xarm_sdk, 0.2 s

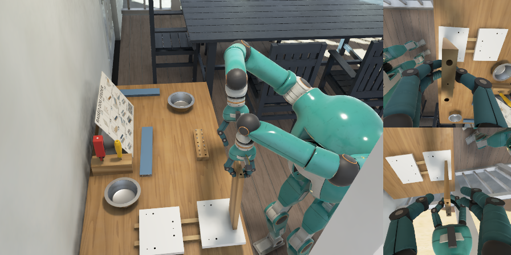R 466 -101 448, 8 29 -95, -89 45 7, 50, tips 0 -34 145, 12 33 146, -12 33 146. L 503 -19 378, 0 0 -100, 91 -42 0, 11, tips 0 13 145, 12 -15 146, -12 -15 146. Base. Camera 1044 514 1283, -39 -62 -68, -86 51 4
right.set_servo_cartesian([465.6, -100.9, 447.6, 176.1, 17.2, -117.7])
right.set_gripper_position(340)
right.move_thumb(0.0, -34.4, 145.1)
right.move_index(11.5, 33.4, 146.4)
right.move_middle(-11.5, 33.0, 146.5)
left.set_servo_cartesian([502.9, -19.1, 378.4, -179.8, -0.1, 65.0])
left.set_gripper_position(76)
left.move_thumb(0.0, 13.3, 144.8)
left.move_index(11.5, -15.1, 146.3)
left.move_middle(-11.5, -15.2, 145.6)
base.move(0.0, 0.0, 0.0)

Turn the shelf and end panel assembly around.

right.set_servo_cartesian([448.1, -102.7, 455.8, 175.9, 19.3, -116.8])
right.set_gripper_position(339)
right.move_thumb(0.0, -34.2, 145.0)
right.move_index(11.5, 33.0, 146.5)
right.move_middle(-11.5, 33.3, 146.5)
left.set_servo_cartesian([497.7, -6.3, 425.4, -181.9, -1.1, 57.0])
left.set_gripper_position(3)
left.move_thumb(0.0, -21.5, 121.9)
left.move_index(11.5, 15.2, 130.7)
left.move_middle(-11.5, 12.8, 131.9)
base.move(0.0, -0.1, 0.0)
